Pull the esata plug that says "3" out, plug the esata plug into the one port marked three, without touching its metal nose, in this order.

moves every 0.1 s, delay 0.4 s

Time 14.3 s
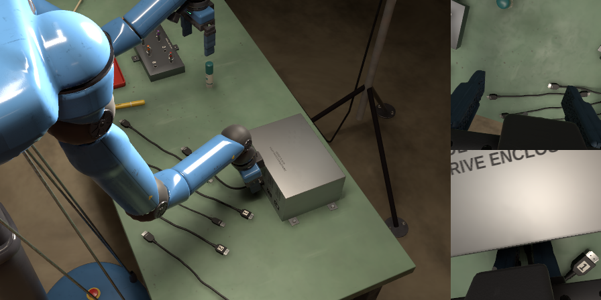C550 R522829490524597510537500407020e458749425 L484769570500600500560500420094e422735525

R500499500
hold
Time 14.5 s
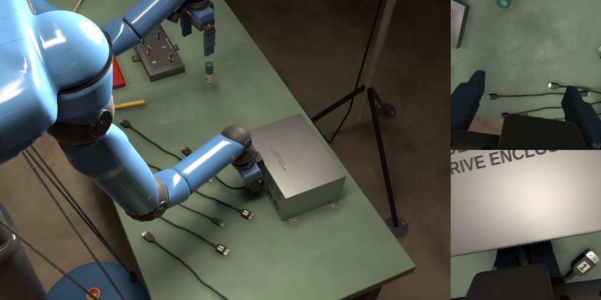C550 R522829490524597510537500407020e458749425 L484769570500600500560500420094e422735525

R501499500
hold
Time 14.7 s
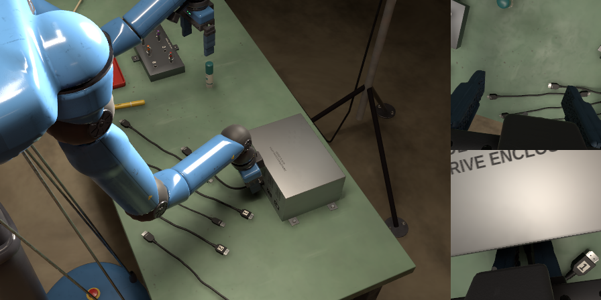C550 R522829490524597510537500407042e458749425 L483769569500600500560500420094e422735525

R499496500
R496486498
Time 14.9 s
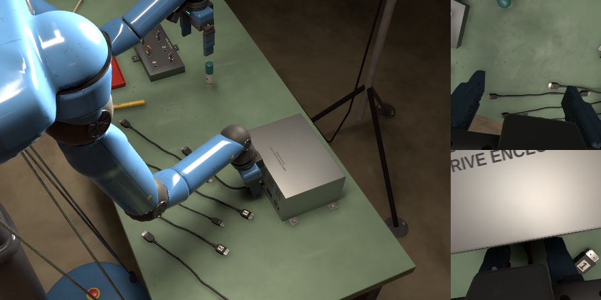C550 R521829490524597510537500407042e458749425 L483769569500600500560500420094e422735525

R493476496
R489467495
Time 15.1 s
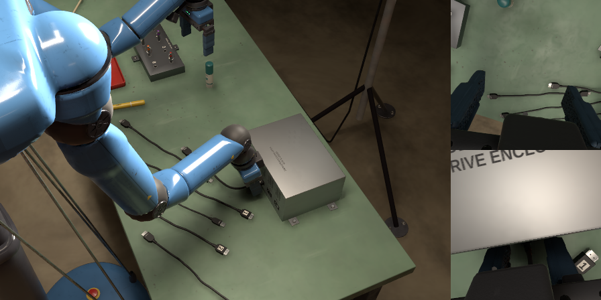C550 R522828490524597510537500407042e458749425 L483769569500600500560500420094e422735525

R486463494
R485465493
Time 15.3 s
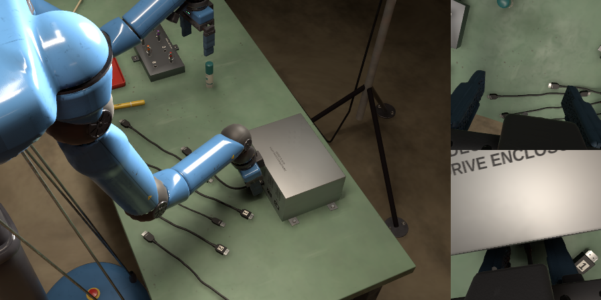C550 R521827490524597510537500407042e457750424 L484769569500600500560500420094e422735525

R486470494
R488476495
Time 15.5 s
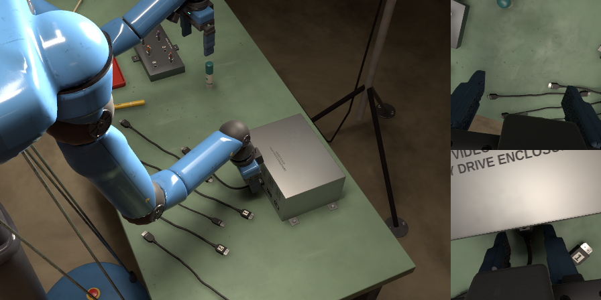C550 R520821489524597510537500407042e454751421 L483769569500600500560500420094e422735525

R490481495
R494489497
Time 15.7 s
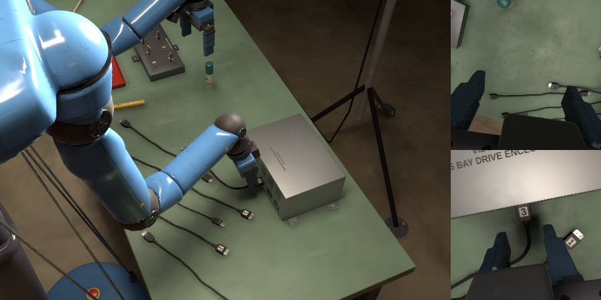C550 R516812487524597510537501407042e451751419 L483769569500600500560500420094e422735525

hold
hold
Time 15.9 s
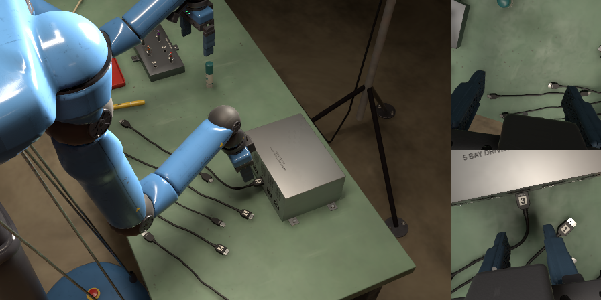C550 R513805486524597510537501407042e450752417 L483769569500600500560500420094e422735525

hold
hold
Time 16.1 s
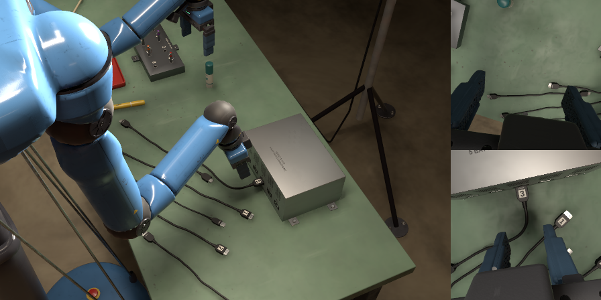C550 R511802485524597510537500407042e449752416 L483769569500600500560500420094e422735525

hold
hold
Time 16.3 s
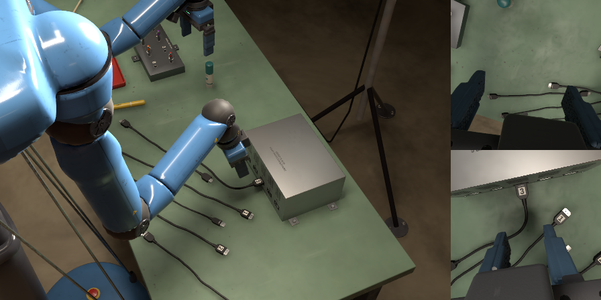C550 R511802485524597510537500407042e449752416 L483769569500600500560500420094e422735525

hold
hold
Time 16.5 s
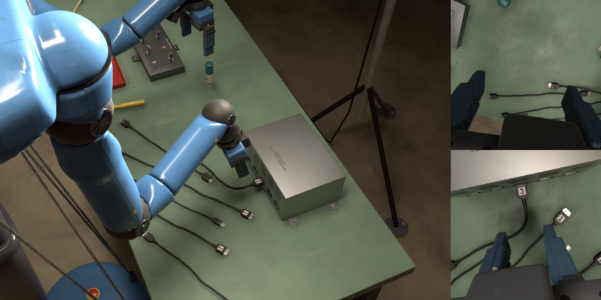C550 R511802485524597510537500407042e449752416 L483769569500600500560500420094e422735525

hold
hold
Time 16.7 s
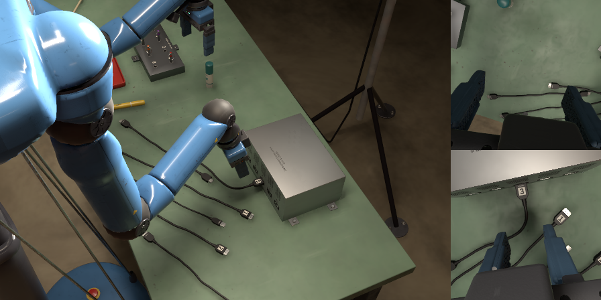C550 R511802485524597510537500407042e449752416 L483769569500600500560500420094e422735525

hold
hold
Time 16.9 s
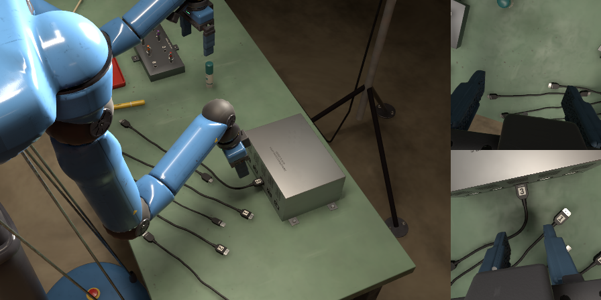C550 R511802485524597510537500407042e449752416 L483769569500600500560500420094e422735525

done
